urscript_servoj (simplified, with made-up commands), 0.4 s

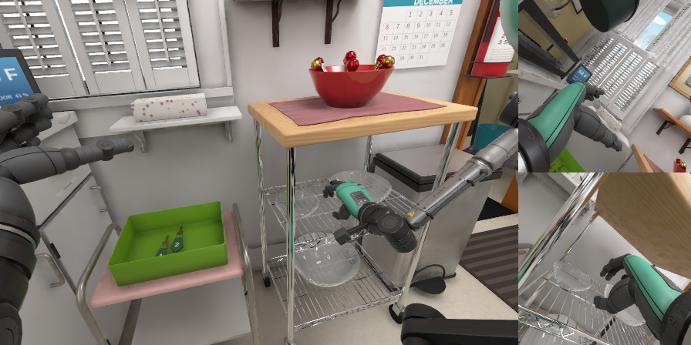R joints -10 57 -43 108 -57 -86 125, 359 -404 664, 52 -48 -71, 54 -46 70, 42, tips 15 18 124, 24 75 125, 6 75 125, -10 40 66, -22 39 59. L joints 21 44 -31 114 37 12 82, 527 62 996, 24 -97 11, -88 -26 -39, 96, tips 15 12 123, 21 -106 124, 4 -106 125, -13 -107 122, -28 -104 102. Torso joints 201. Camera 196 176 1063, 51 -73 -45, -83 -55 -6
right: servoj([-0.1755, 0.9944, -0.7453, 1.8909, -1.0026, -1.5070, 2.1783])
right: rq_move(144)
right: set_thumb([0.015, 0.018, 0.124])
right: set_index([0.024, 0.075, 0.125])
right: set_middle([0.006, 0.075, 0.125])
right: set_ring([-0.010, 0.040, 0.066])
right: set_little([-0.022, 0.039, 0.059])
left: servoj([0.3695, 0.7743, -0.5445, 1.9965, 0.6471, 0.2139, 1.4252])
left: rq_move(0)
left: set_thumb([0.015, 0.012, 0.123])
left: set_index([0.021, -0.106, 0.124])
left: set_middle([0.004, -0.106, 0.125])
left: set_ring([-0.013, -0.107, 0.122])
left: set_little([-0.028, -0.104, 0.102])
set_torso([0.201])

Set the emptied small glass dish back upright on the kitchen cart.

halt
